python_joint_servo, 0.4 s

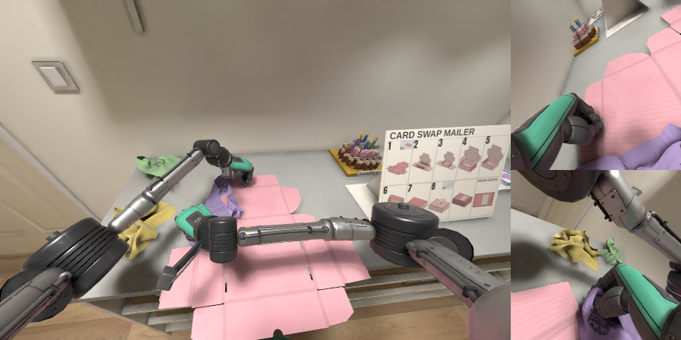R joints 65 22 -88 115 14 -63 59, 407 137 36, 21 16 -97, 72 65 26, 0, tips 14 44 122, 22 50 126, 3 47 125, -12 47 121, -28 85 110. L joints 62 12 -50 62 65 -64 -35, 608 -19 16, 2 -1 -100, -40 91 -2, 0, tips 13 -49 121, 21 -48 124, 4 -49 124, -13 -51 122, -28 -53 109. Torso joints 230. Base. Head -6 33. Camera 148 -9 490, 75 -8 -66, -10 -99 1
right.servo_j([1.130, 0.377, -1.531, 2.002, 0.250, -1.092, 1.026])
right.gripper.move(0.000)
right.move_thumb(0.014, 0.044, 0.122)
right.move_index(0.022, 0.050, 0.126)
right.move_middle(0.003, 0.047, 0.125)
right.move_ring(-0.012, 0.047, 0.121)
right.move_little(-0.028, 0.085, 0.110)
left.servo_j([1.086, 0.201, -0.875, 1.082, 1.135, -1.113, -0.611])
left.gripper.move(0.000)
left.move_thumb(0.013, -0.049, 0.121)
left.move_index(0.021, -0.048, 0.124)
left.move_middle(0.004, -0.049, 0.124)
left.move_ring(-0.013, -0.051, 0.122)
left.move_little(-0.028, -0.053, 0.109)
torso.move(0.230)
base.move(0.000, 0.000, 0.000)
head.move(-0.102, 0.579)

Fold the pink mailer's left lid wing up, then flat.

right.servo_j([1.125, 0.369, -1.531, 2.006, 0.253, -1.095, 1.031])
right.move_thumb(0.021, 0.078, 0.101)
right.move_index(0.018, 0.025, 0.112)
right.move_middle(0.005, 0.035, 0.118)
right.move_ring(-0.012, 0.048, 0.121)
right.move_little(-0.027, 0.085, 0.110)
left.servo_j([1.079, 0.194, -0.881, 1.055, 1.130, -1.098, -0.628])
left.move_thumb(0.021, -0.081, 0.100)
left.move_index(0.019, -0.030, 0.114)
left.move_middle(0.005, -0.040, 0.119)
left.move_ring(-0.013, -0.052, 0.122)
left.move_little(-0.028, -0.054, 0.109)
head.move(-0.099, 0.579)
